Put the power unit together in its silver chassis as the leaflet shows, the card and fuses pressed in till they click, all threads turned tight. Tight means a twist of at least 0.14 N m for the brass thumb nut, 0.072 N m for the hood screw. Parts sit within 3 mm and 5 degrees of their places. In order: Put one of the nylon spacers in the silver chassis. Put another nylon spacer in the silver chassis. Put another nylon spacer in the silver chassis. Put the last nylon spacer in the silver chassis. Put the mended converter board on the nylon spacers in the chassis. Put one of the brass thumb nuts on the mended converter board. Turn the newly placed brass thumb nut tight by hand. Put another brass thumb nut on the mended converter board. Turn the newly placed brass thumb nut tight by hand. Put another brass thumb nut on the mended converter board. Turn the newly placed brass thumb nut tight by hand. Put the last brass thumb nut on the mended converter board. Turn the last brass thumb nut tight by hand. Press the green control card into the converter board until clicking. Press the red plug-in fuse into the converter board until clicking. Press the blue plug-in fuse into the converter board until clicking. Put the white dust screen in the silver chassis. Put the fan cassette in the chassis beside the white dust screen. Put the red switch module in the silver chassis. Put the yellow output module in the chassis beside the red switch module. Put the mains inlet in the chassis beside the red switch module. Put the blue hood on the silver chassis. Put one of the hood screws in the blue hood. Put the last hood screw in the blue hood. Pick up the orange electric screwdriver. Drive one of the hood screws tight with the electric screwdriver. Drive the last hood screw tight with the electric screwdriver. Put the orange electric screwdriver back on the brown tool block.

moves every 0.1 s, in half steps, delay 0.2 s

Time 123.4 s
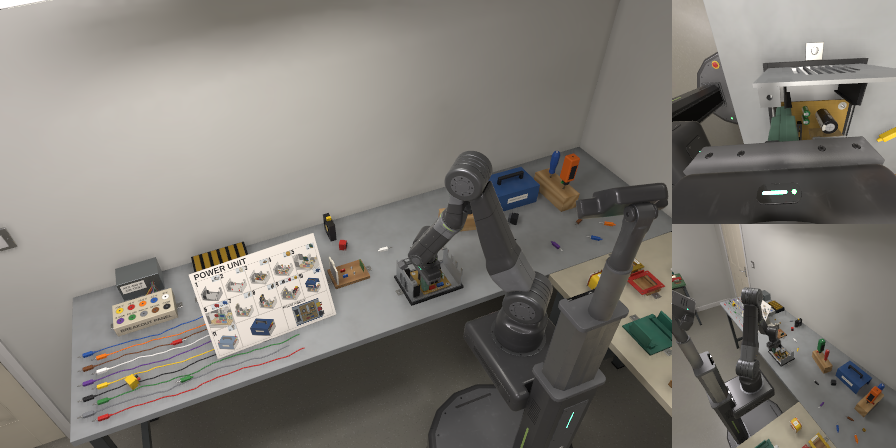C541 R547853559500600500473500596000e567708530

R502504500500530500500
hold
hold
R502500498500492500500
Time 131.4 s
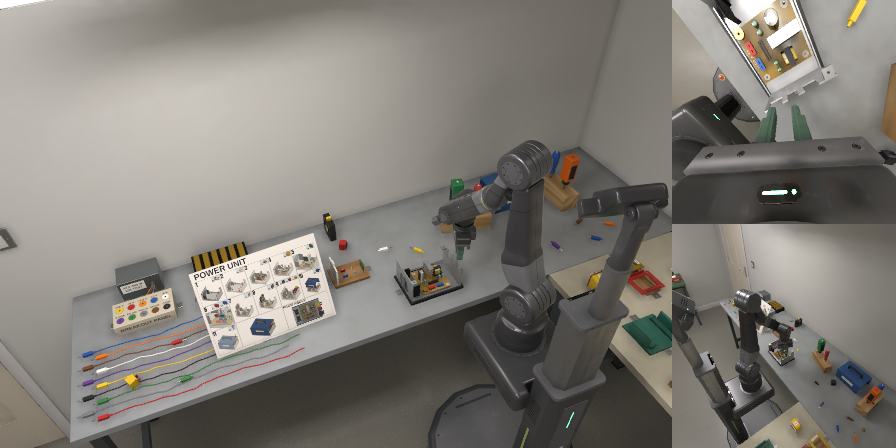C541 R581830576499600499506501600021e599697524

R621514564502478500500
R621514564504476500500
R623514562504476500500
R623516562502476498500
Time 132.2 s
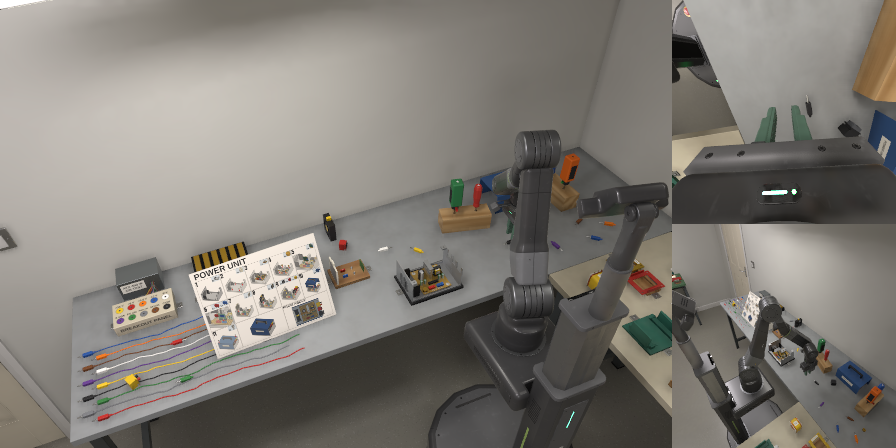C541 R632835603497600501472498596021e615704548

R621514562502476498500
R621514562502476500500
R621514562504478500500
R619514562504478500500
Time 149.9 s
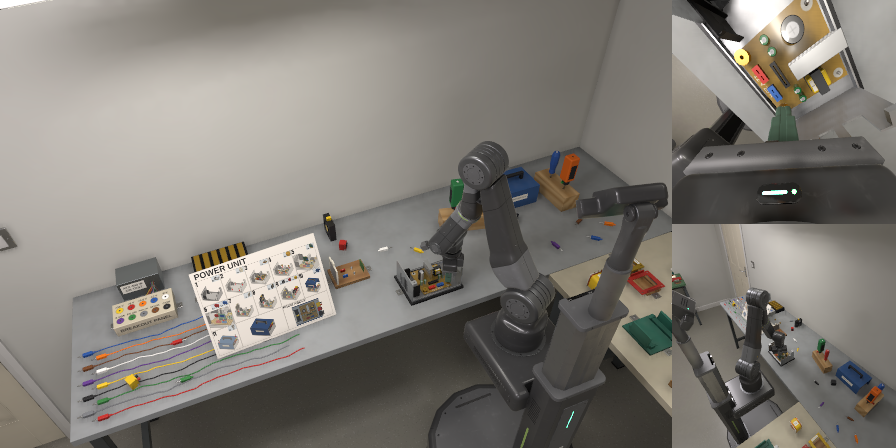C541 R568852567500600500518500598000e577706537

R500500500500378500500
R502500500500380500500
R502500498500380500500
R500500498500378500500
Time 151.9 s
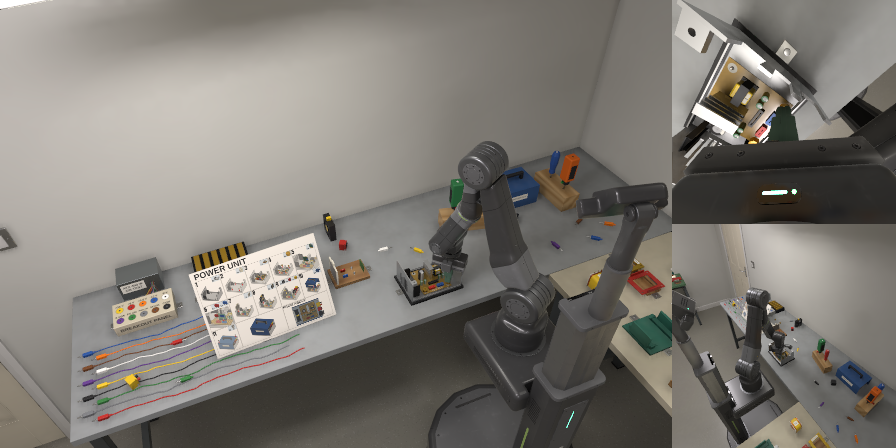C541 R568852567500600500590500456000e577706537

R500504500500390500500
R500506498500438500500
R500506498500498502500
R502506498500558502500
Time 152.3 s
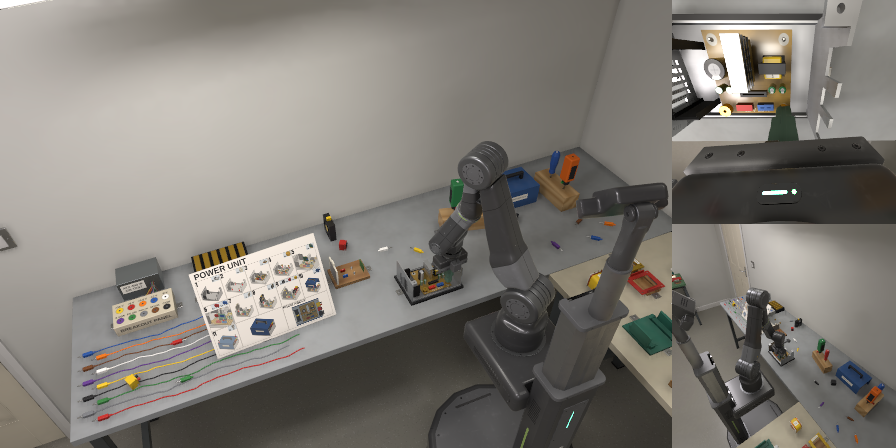C541 R568852567500600500587500550000e577706537

R502506498500600500500
R502506498500620500500
R500506498500624500500
R500506498500624500500
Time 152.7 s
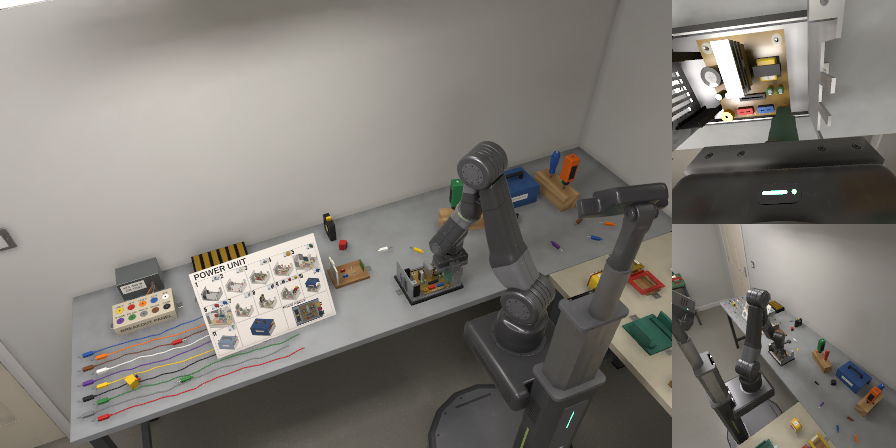C541 R568852567500600500597500522000e577706538

R500506498500624500500
R500506498500624500500
R500506500500622500500
R500506500500622500500
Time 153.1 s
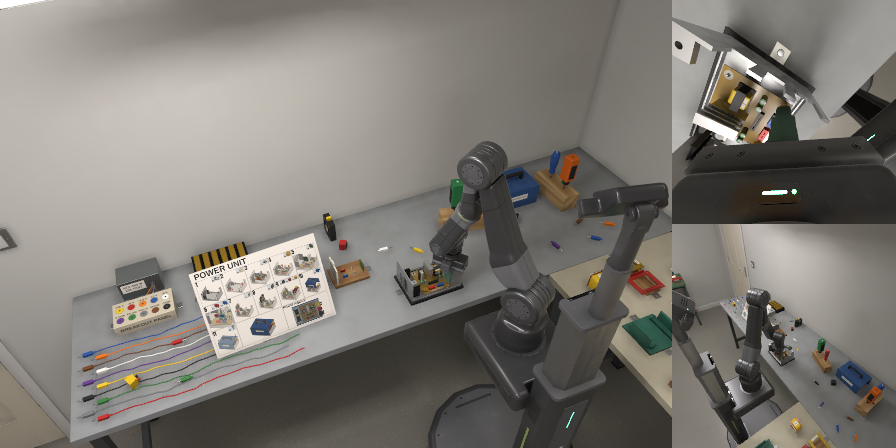C541 R568852567500600500579500438000e577706537

R500506500500624502500
R498506500500624502500
R498506500500624500500
R498506500500624500500
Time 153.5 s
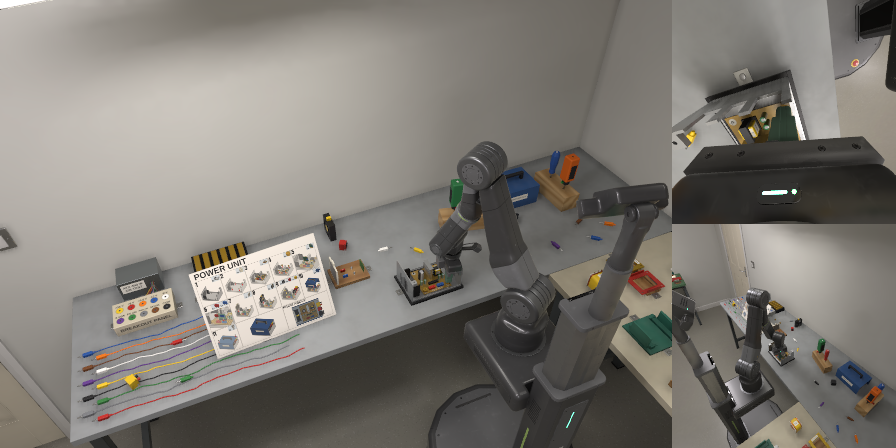C541 R569852567500600500502500400000e577706538

R500506500500624500500
R500506502500624500500
R500506502500622500500
R500506502500622500500
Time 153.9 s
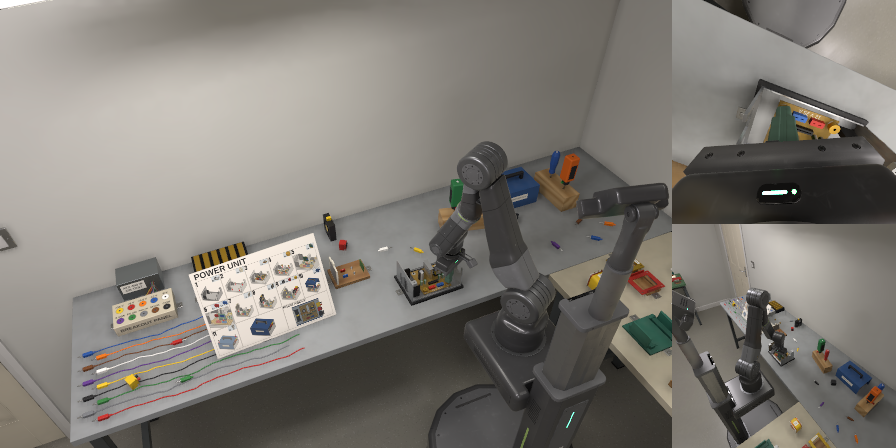C541 R568852567500600500423500436000e576706537

R500506502500624500500
R500506502500624500500
R500506502502624500500
R502506502502624500500
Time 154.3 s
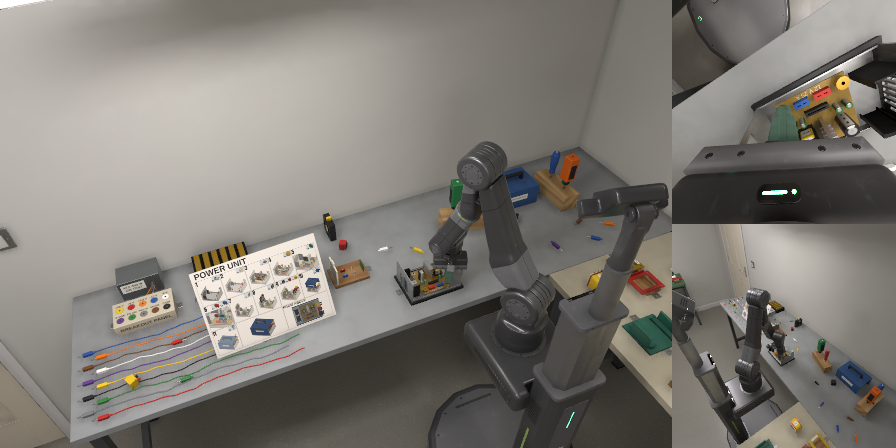C541 R568852566500600500402500519000e576707538

R502506502500624500500
R502506502500624500500
R502506500500624500500
R502506500500622500500
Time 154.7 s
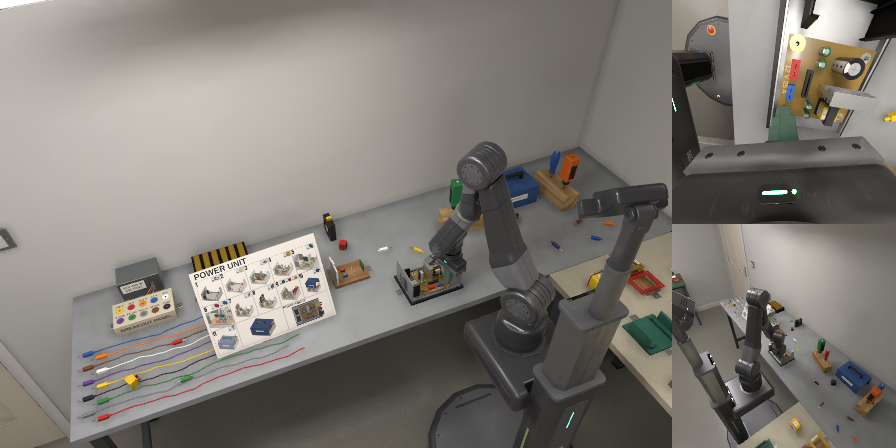C541 R568853567500600500453500588000e576707538

R502506500500614500500
R502506500500574500500
R502506500500530500500
hold
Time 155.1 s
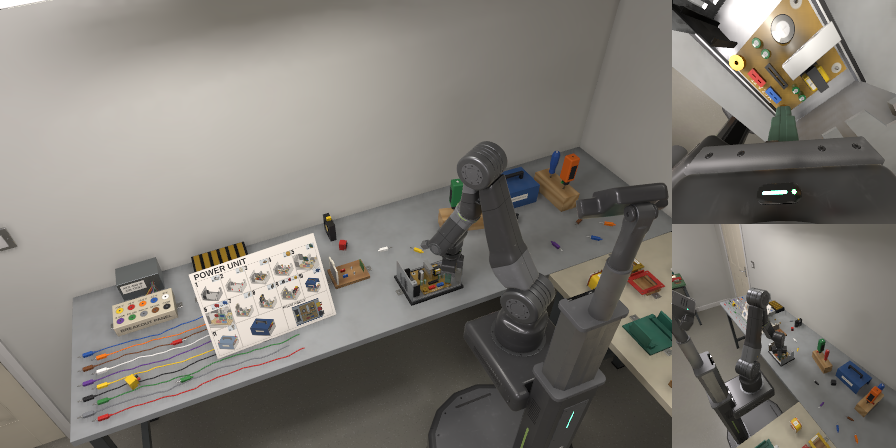C541 R568853567500600500527500596000e576707538

hold
R502500500500492500500
R502496500500476500500
R502494500500438500500
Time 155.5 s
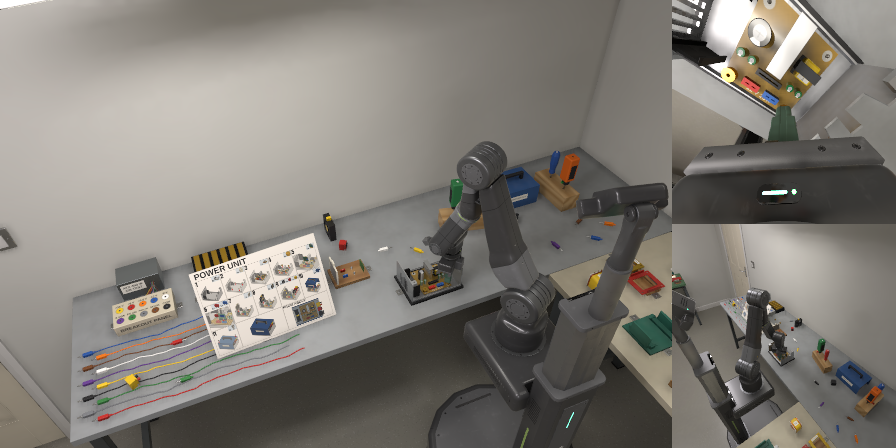C541 R568853567500600500548500588000e576707538

R502496498500402500500
R502498498500384500500
R500500500500380500500
R500500500500378500500
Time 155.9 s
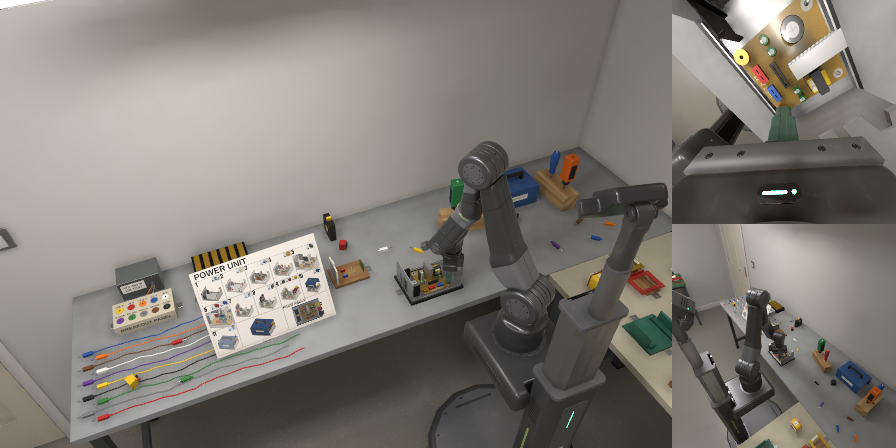C541 R568852567500600500507500600000e577706537

R500500500500378500500
R502500498500380500500
R502500498500380500500
R502500500500380500500
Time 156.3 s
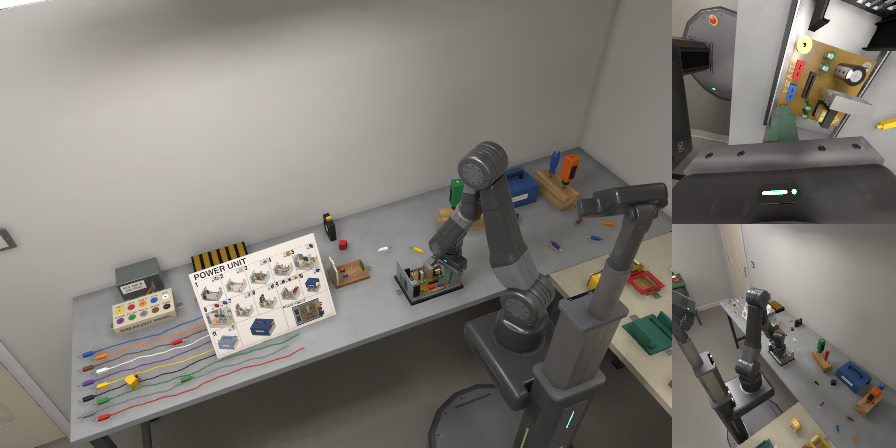C541 R568852567500600500427500568000e577706537

R500498500500378500500
R500498500500378500500
R502500498500380500500
R502500498500380500500
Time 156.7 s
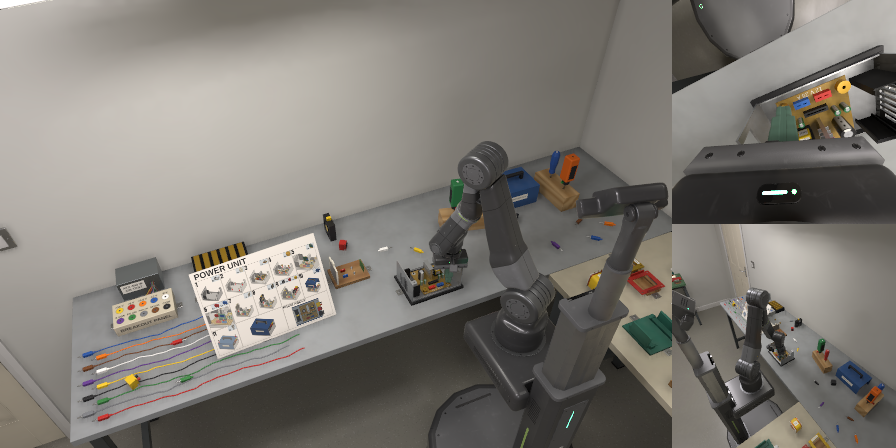C541 R568852567500600500401500486000e577706537

R502500500500380500500
R500500500500380500500
R500500500500378500500
R500498498500378500500
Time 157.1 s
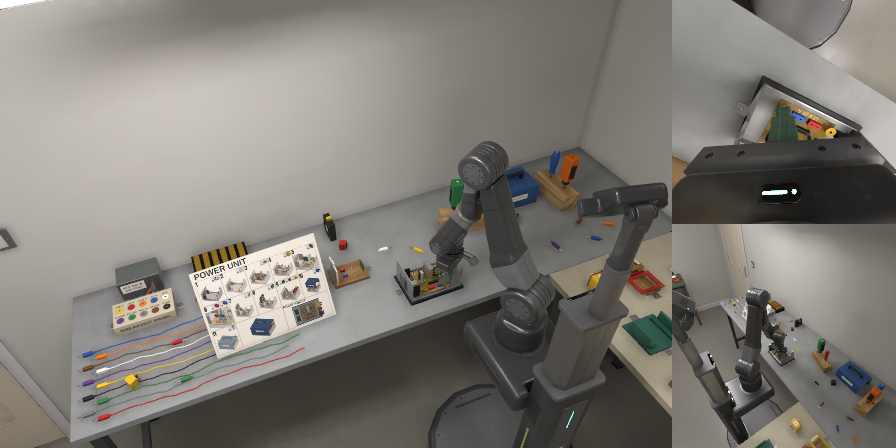C541 R568852567500600500439500421000e577706537

R502498498500380500500
R502500500500380500500
R502500500500378500500
R502500500500378500500
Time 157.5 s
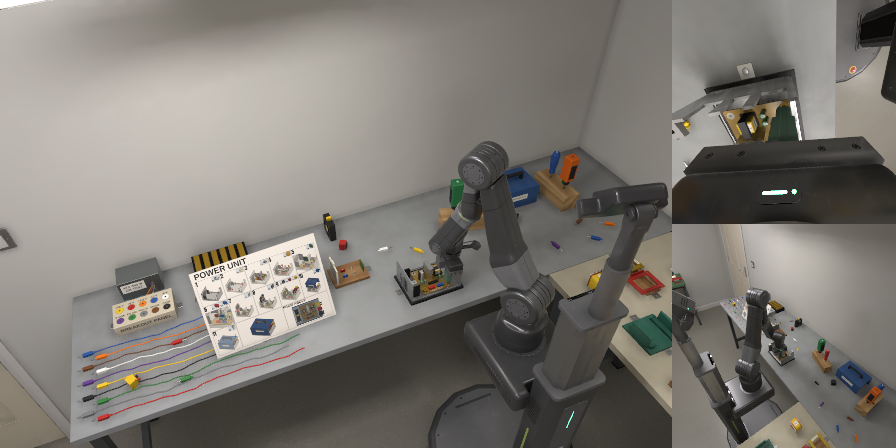C541 R568852567500600500533500406000e577706537

R500500498502380500500
R500500498500380500500
R502498498500380500500
R502500500500380500500
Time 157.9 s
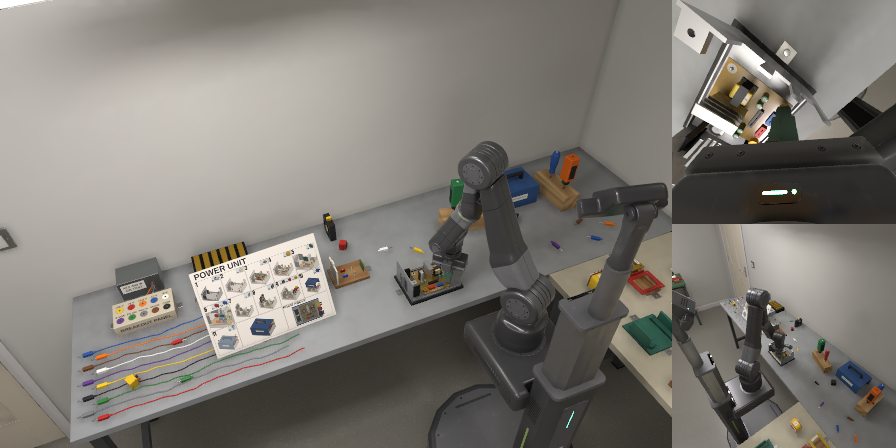C541 R568852567500600500594500467000e577706537

R502504500500388502500
R500506500
R500506500500498500500
R500506500500558500500
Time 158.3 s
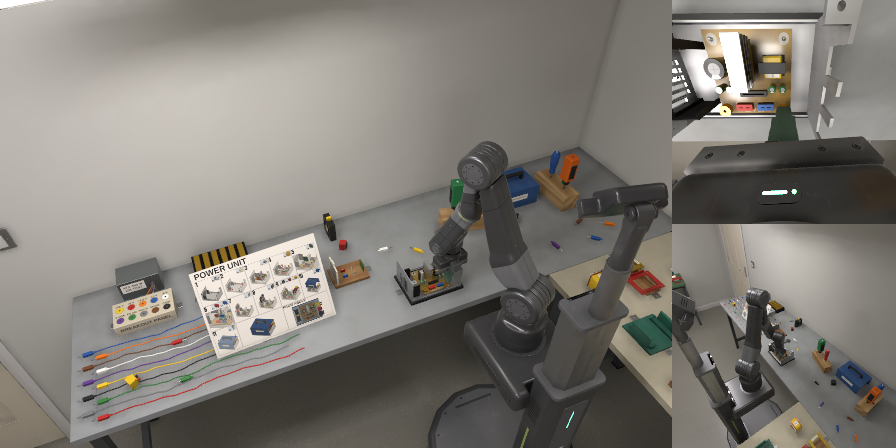C541 R568852567500600500587500550000e577706537

R500506500500600500500
R500506500500618500500
R500506500500622500500
R500506500500624500500
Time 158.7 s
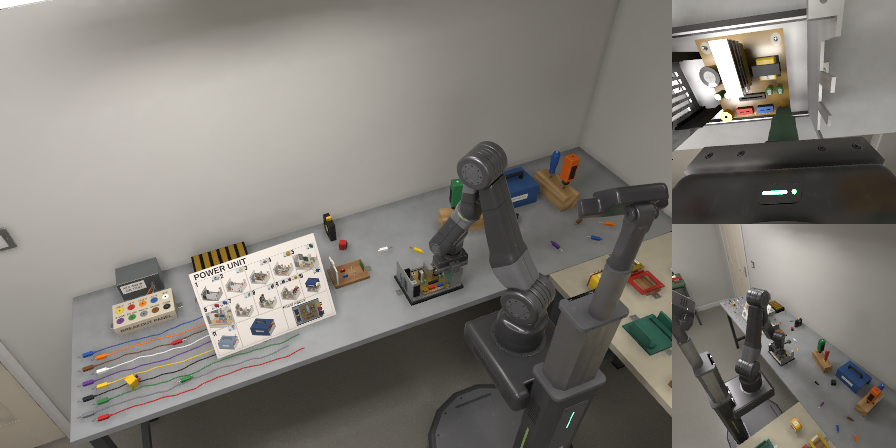C541 R568853567500600500598500522000e576707538

R500506500500624500500
R500506500500624500500
R500506500500624500500
R500506500500622500500
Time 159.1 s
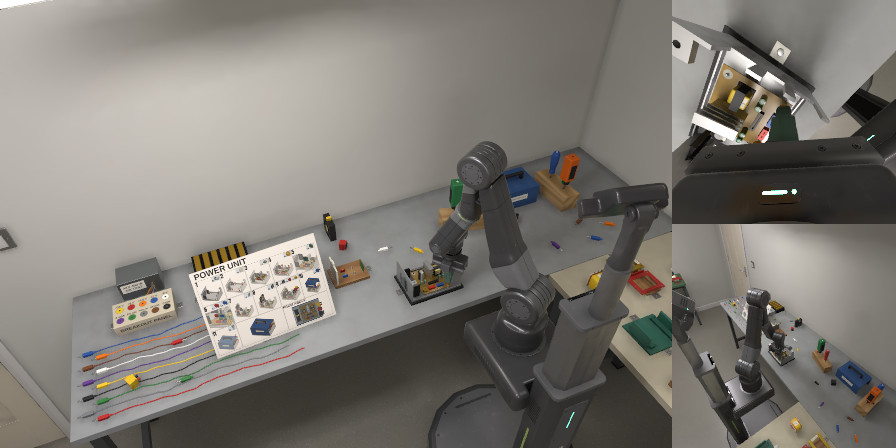C541 R568853567500600500579500438000e576707538

R500506500500622500500
R500506500500624500500
R500506500500624500500
R500506500500624500500
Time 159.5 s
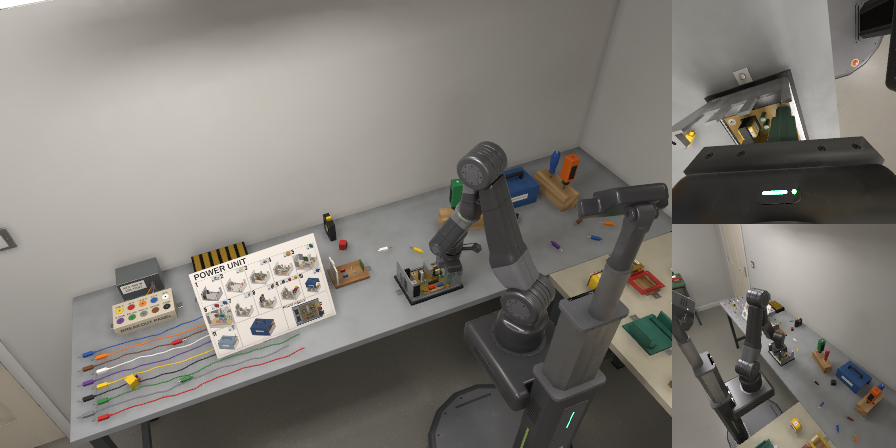C541 R568853567500600500502500400000e576707538

R500506500500624500500
R500506500500624500500
R500506500500622500500
R500506500500622500500
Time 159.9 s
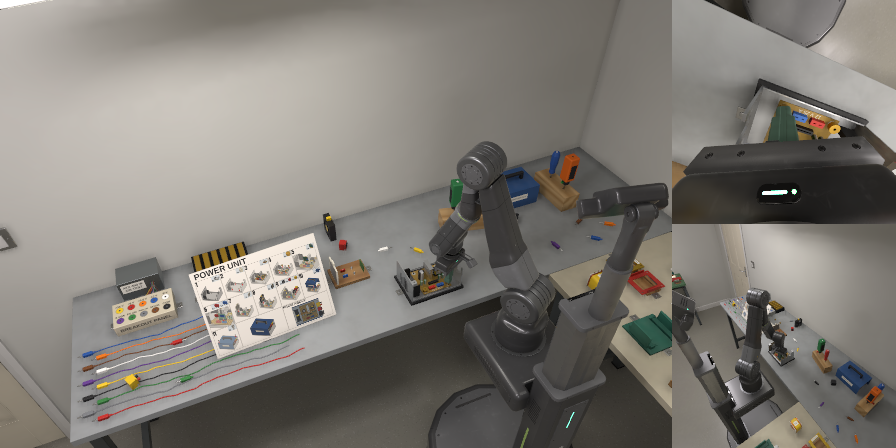C541 R568853567500600500423500436000e576707538

R500506500500624500500
R500506500500624500500
R502506500500624500500
R502506500500624500500
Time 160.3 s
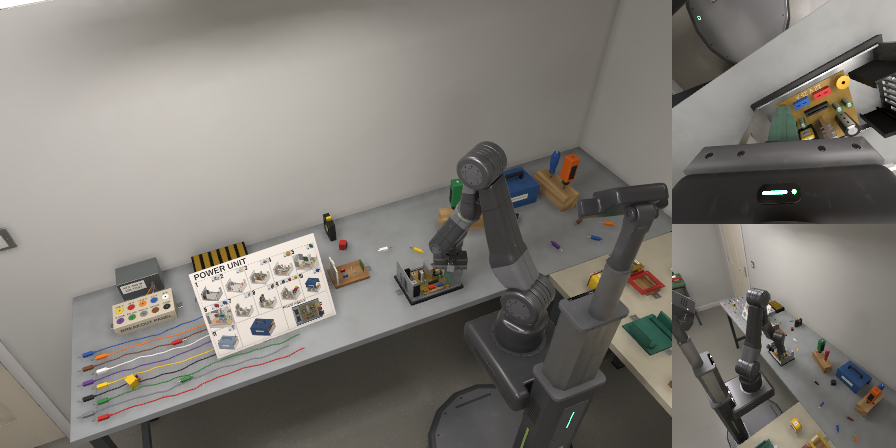C541 R568853567500600500402500519000e576707538

R500506500500624500500
R500506500500622500500
R500506500500622500500
R500506500500624500500
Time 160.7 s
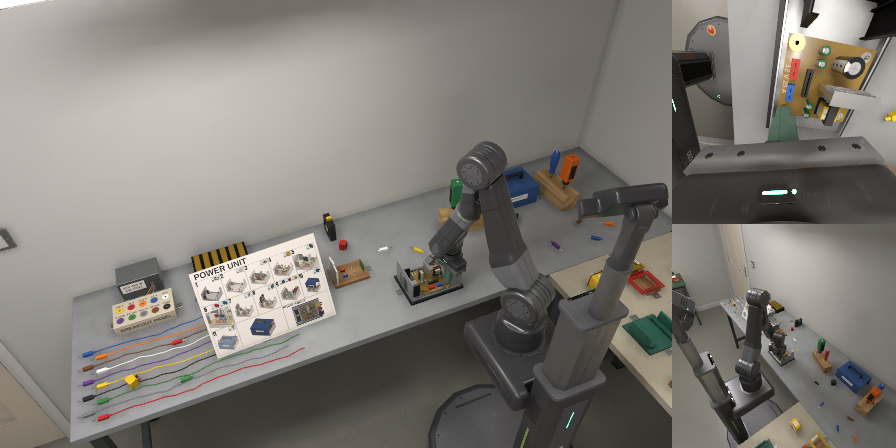C541 R568853567500600500453500588000e576707538

R500506500500616500500
R500506500500574500500
R500506500500530500500
hold
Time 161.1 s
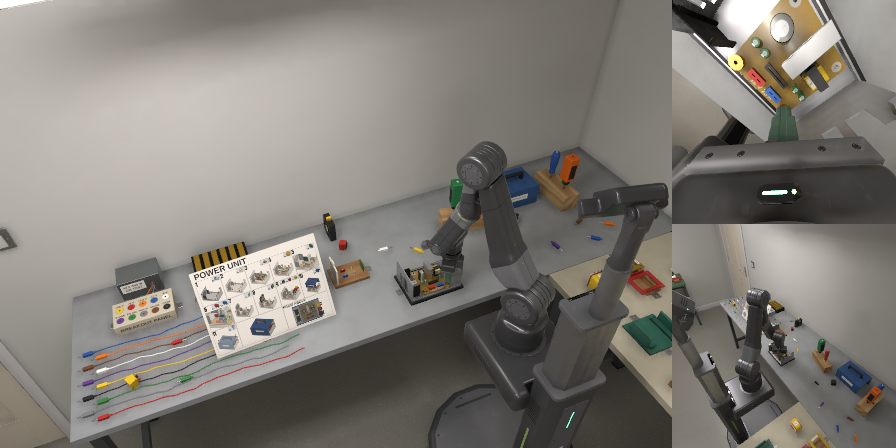C541 R568853567500600500537500593000e576707538

hold
R500500500500492500500
R500496500500474500500
R502494500500438500500
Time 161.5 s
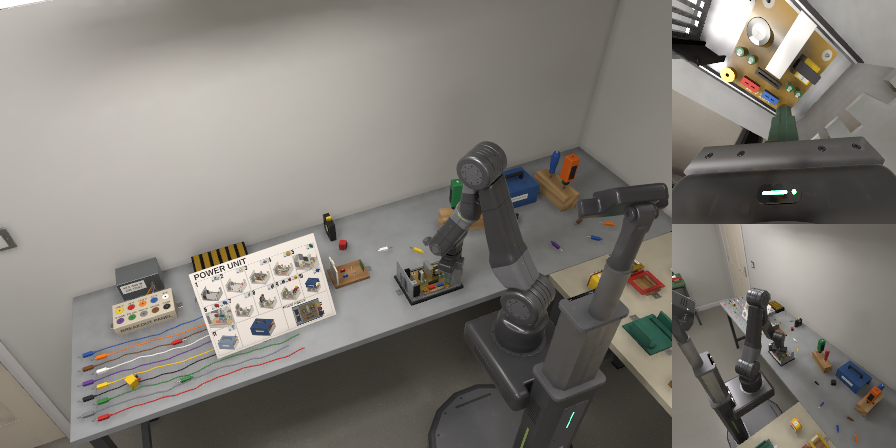C541 R568853567500600500548500588000e576707538

R502496498500402500500
R502498498500384500500
R500500500500380500500
R500500500500378500500
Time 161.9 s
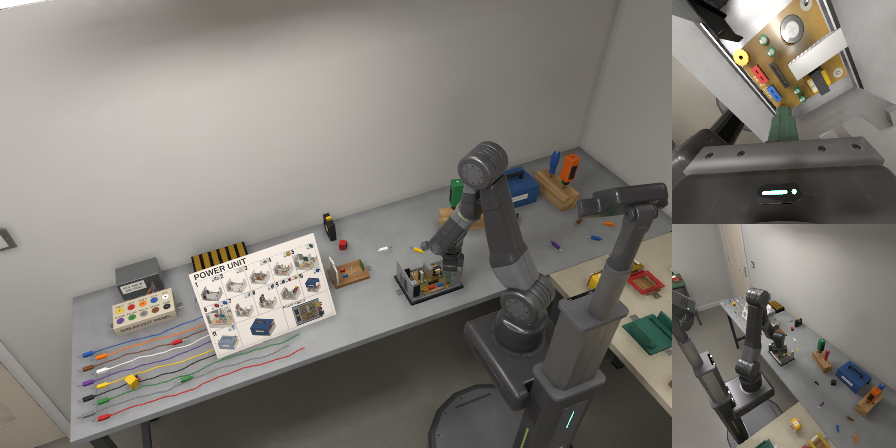C541 R568852567500600500518500598000e577706537

R502500500500378500500
R502500498498380500500
R502500498498380500500
R500500500500378500500
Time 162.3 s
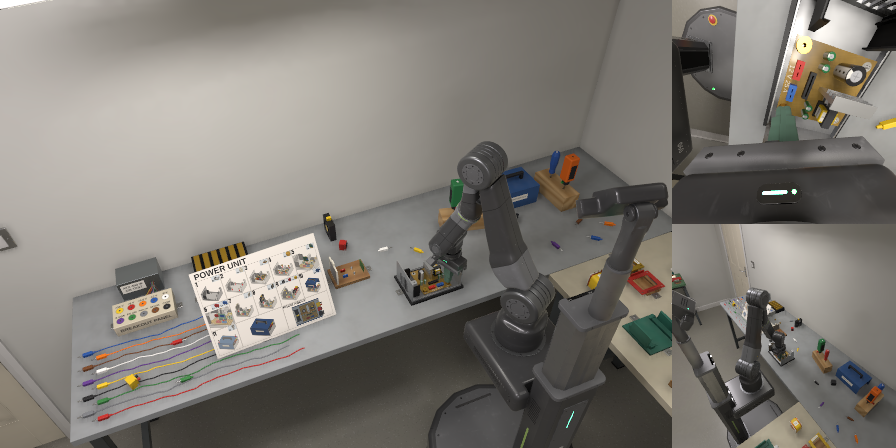C541 R568852567500600500435500576000e577706537

R500498500500378500500
R502498498500380500500
R502500498500380500500
R502500500500380500500
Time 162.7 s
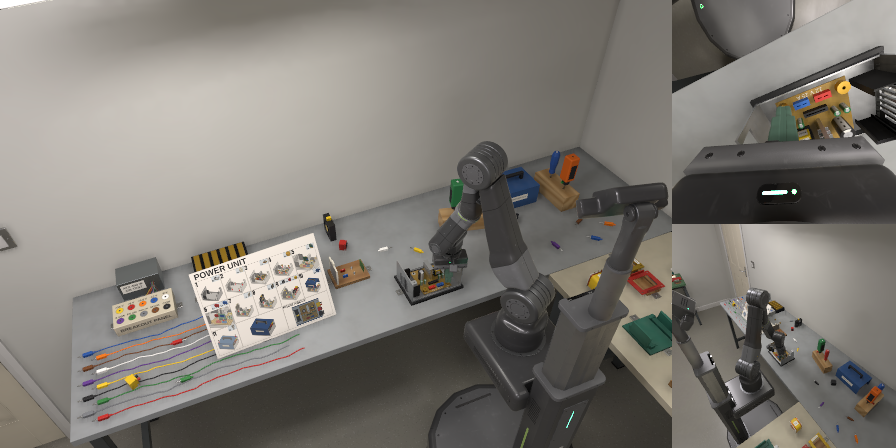C541 R568852567500600500401500486000e577706537

R500500500500378500500
R500500500500378500500
R502500498500380500500
R502500500500380500500
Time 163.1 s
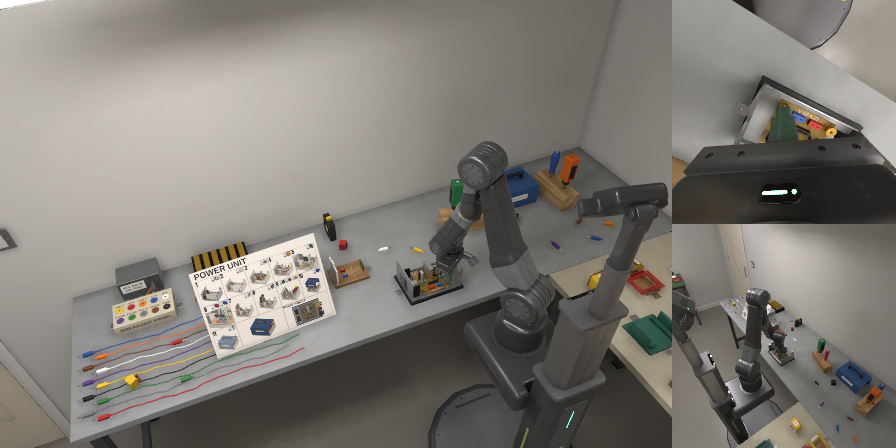C541 R568852567500600500448500415000e577706537

R502498500500380500500
R500498500500378500500
R500500498500378500500
R500500498500380500500
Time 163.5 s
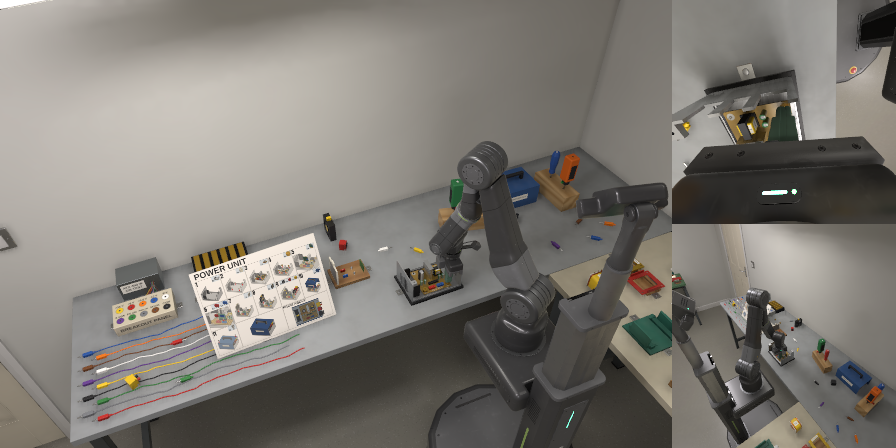C541 R568852567500600500533500406000e577706537

R502500500500380500500
R502498500500380500500
R502500500500380500500
R500502498500378500500
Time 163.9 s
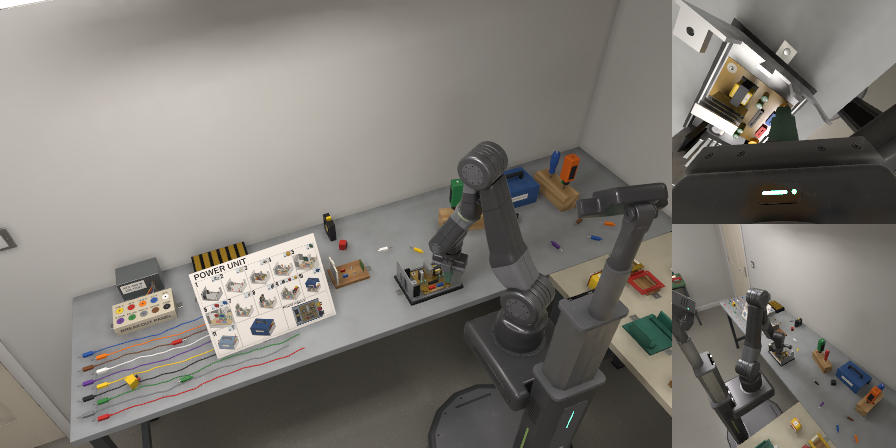C541 R568852567500600500594500467000e577706537

R500504498500388500500
R502504498500438500500
R502506500500498502500
R502506500500558502500
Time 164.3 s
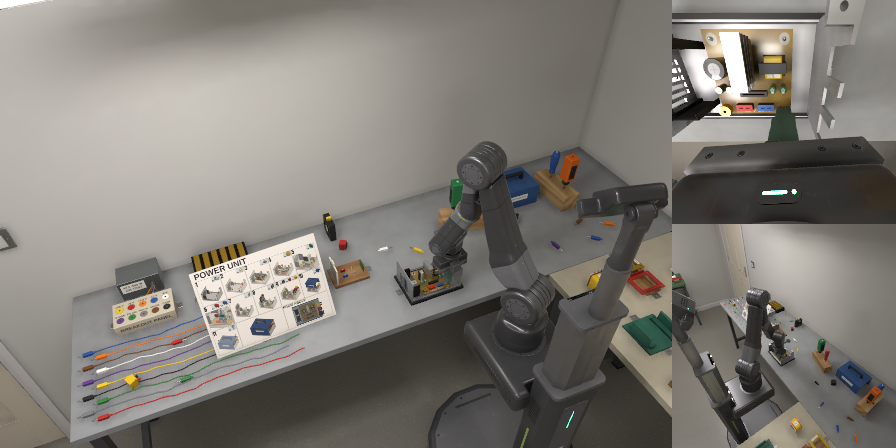C541 R568853567500600500587500550000e576706537

R502506500500600500500
R502506500500620500500
R502506500500624500500
R502506500500624500500
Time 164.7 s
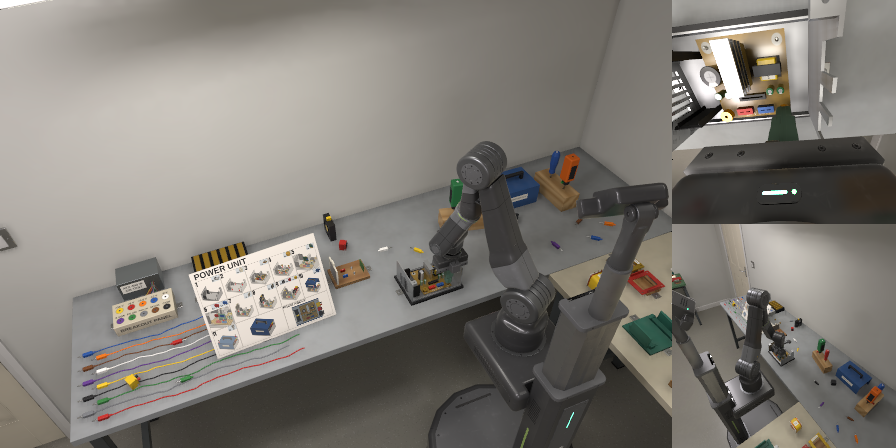C541 R568853567500600500597500522000e576707538

R502506500500624500500
R502506500500624500500
R500506500500624500500
R500506500500624500500
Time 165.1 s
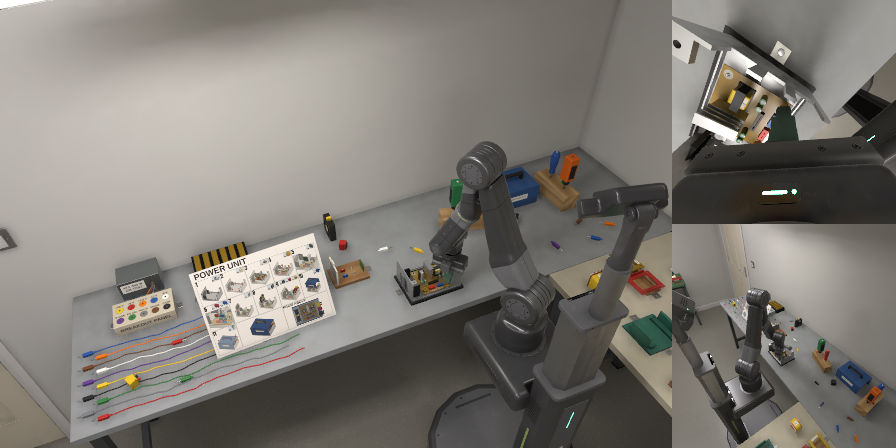C541 R568853567500600500585500447000e576707538

R500506500500622500500
R500506500500622500500
R500506500500624500500
R500506500500624500500
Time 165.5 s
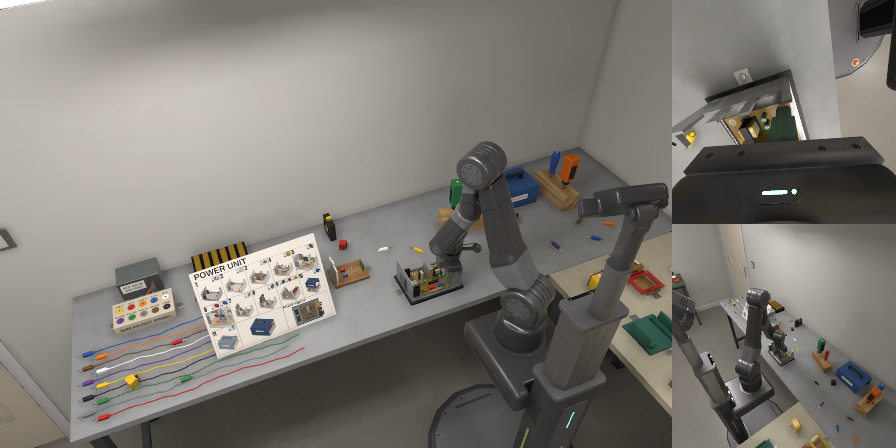C541 R568853567500600500502500400000e576707538

R500506500500624500500
R500506500500624500500
R500506500500624500500
R500506500500624500500
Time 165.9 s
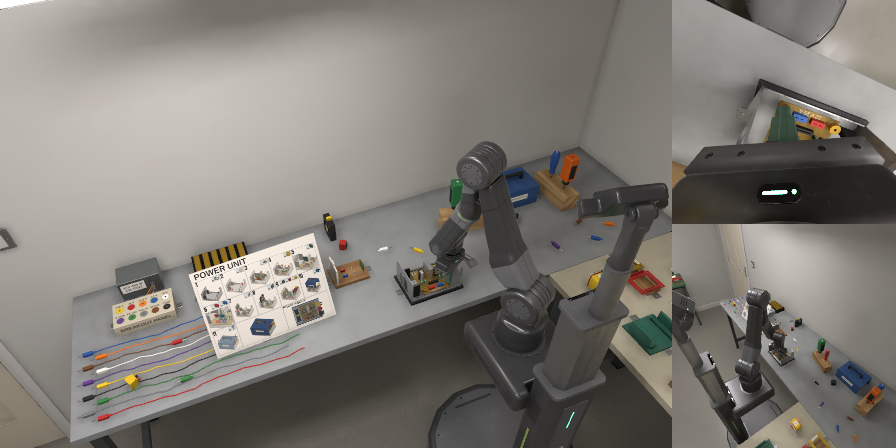C541 R568853567500600500424500436000e576707538

R500506500500624500500
R500506500500624500500
R500506500500624500500
R500506502500622500500
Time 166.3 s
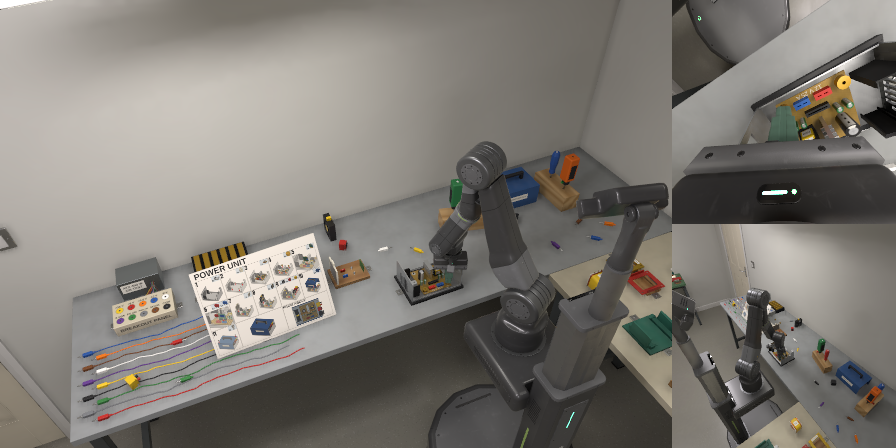C541 R568853567500600500402500519000e576707538

R500506502500622500500
R500506502500624500500
R500506502500624500500
R502506500500624500500
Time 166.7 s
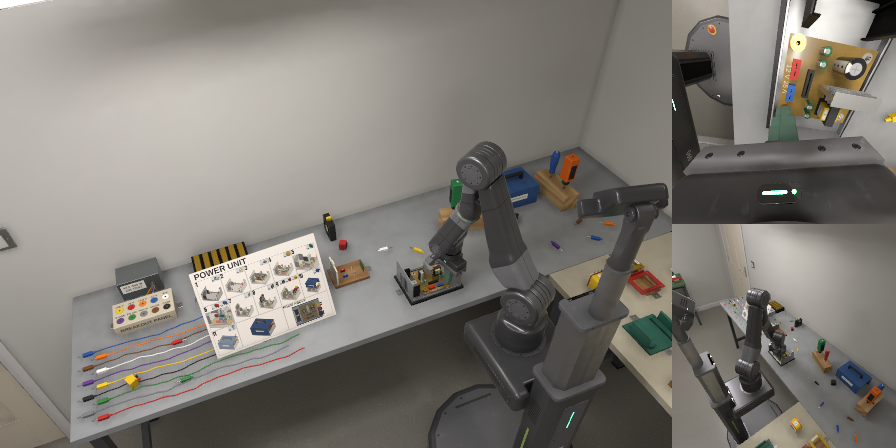C541 R568853567500600500452500588000e576707538

R502506500500616500500
R502506500500574500500
R502506500500530500500
hold
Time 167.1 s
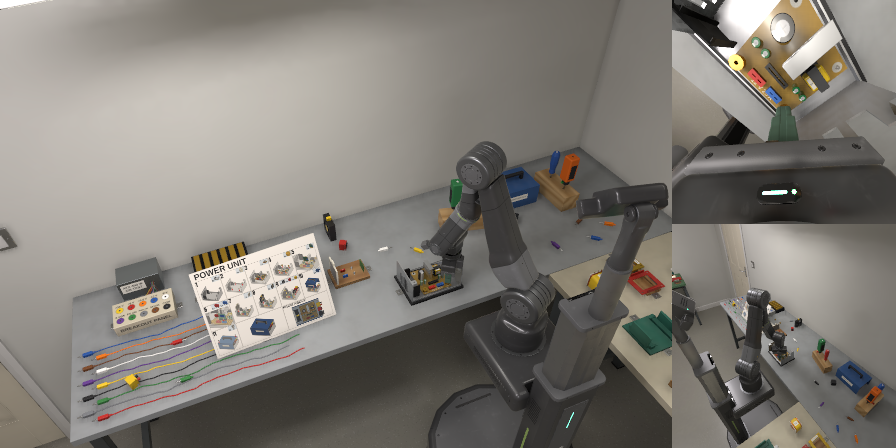C541 R568853567500600500537501593000e576707538

hold
R502500500500492500500
R502496500500476500500
R502494500500438500500
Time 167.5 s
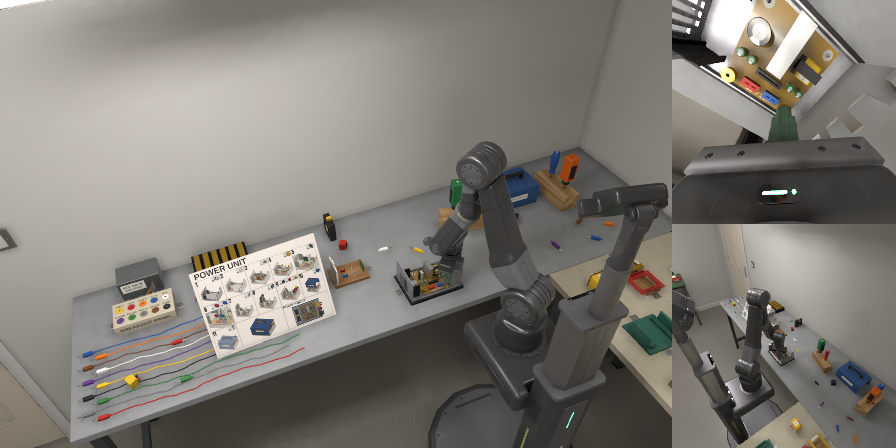C541 R568853567500600500548500588000e576707538

R500496500500400500500
R500498500500382500500
R502500500500380500500
R502500498500380500500
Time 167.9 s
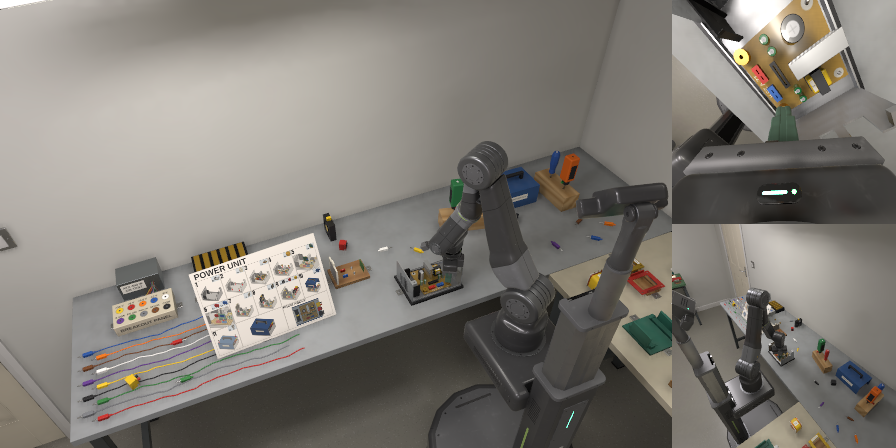C541 R568852567500600500507500600000e577706537

R502500498500380500500
R500500500500380500500
R500500500500378500500
R500500500500378500500
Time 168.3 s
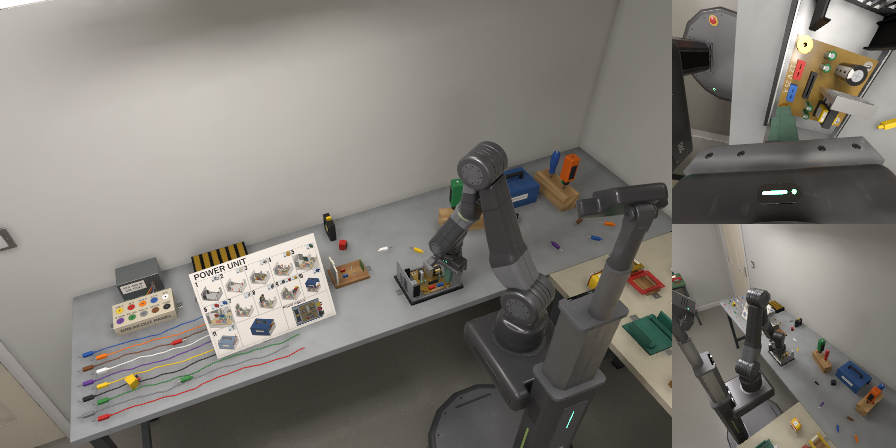C541 R568852567500600500427500568000e577706537

R502498498500380500500
R502498498500380500500
R502500500500378500500
R502500500500378500500
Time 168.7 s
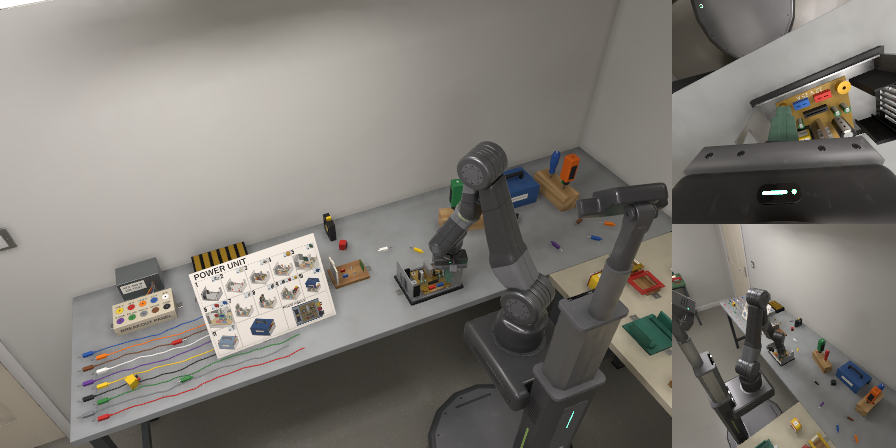C541 R568852567500600500401500487000e577706537

R500500500500380500500
R500500498500380500500
R500500498500380500500
R502498500500380500500
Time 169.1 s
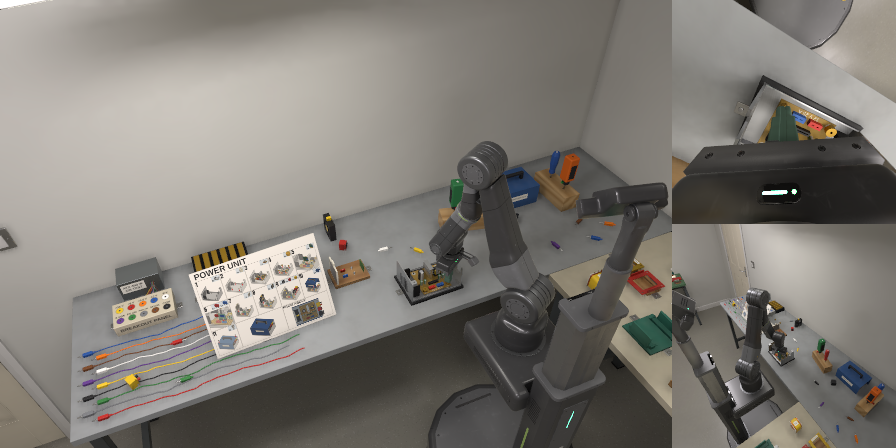C541 R568852567500600500448500415000e577706537

R502498500500378500500
R502500500500378500500
R500500498500380500500
R500500500500380500500
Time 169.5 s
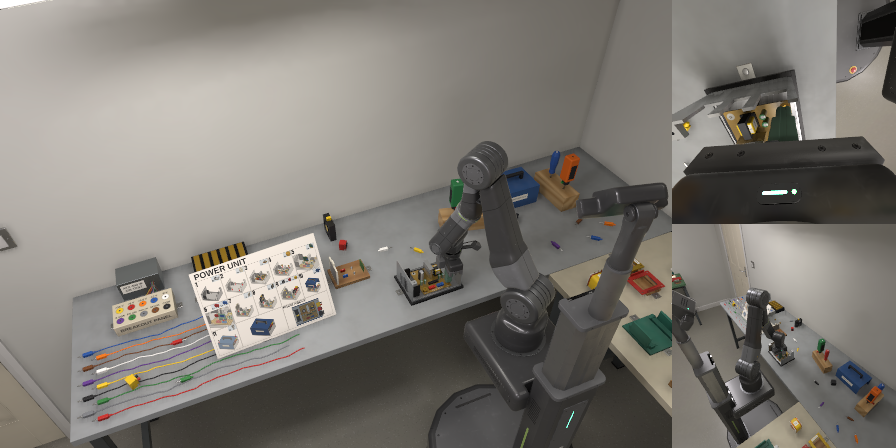C541 R568852567500600500534500406000e577706537

R502500500500378500500
R502500500500378500500
R502500498500380500500
R500500498500380500500
